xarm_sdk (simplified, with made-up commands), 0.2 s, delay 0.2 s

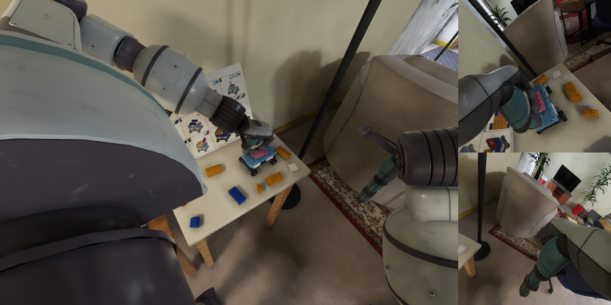R 597 73 1000, 0 0 -100, 100 0 0, 119, tips 21 -14 152, 30 130 154, 6 130 155. L 479 412 837, 0 0 -100, -100 -2 0, 9, tips 24 -35 134, 27 -75 136, 9 -54 92. Base. Head 58 53. Camera 143 63 1457, 31 51 -80, 85 -52 0
right.set_servo_cartesian([596.6, 73.4, 999.6, -180.0, 0.0, 90.0])
right.set_gripper_position(850)
right.move_thumb(21.3, -13.5, 151.9)
right.move_index(30.0, 129.6, 153.6)
right.move_middle(5.7, 130.3, 154.5)
left.set_servo_cartesian([478.7, 411.9, 837.4, -179.8, 0.0, -89.0])
left.set_gripper_position(64)
left.move_thumb(24.2, -35.2, 133.7)
left.move_index(26.9, -74.8, 135.5)
left.move_middle(8.8, -54.4, 92.5)
base.move(0.0, 0.0, 0.0)
head.move(58.5, 53.3)

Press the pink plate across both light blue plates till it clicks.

right.set_servo_cartesian([596.5, 73.4, 999.5, -180.0, 0.0, 90.0])
right.move_index(30.0, 129.5, 153.6)
right.move_middle(5.7, 130.2, 154.5)
left.set_servo_cartesian([478.7, 412.0, 837.3, -179.8, 0.0, -89.0])
left.set_gripper_position(0)
left.move_thumb(24.2, -41.6, 133.2)
left.move_index(27.9, -66.7, 135.6)
left.move_middle(8.8, -54.5, 92.1)
base.move(0.1, 0.0, 0.0)
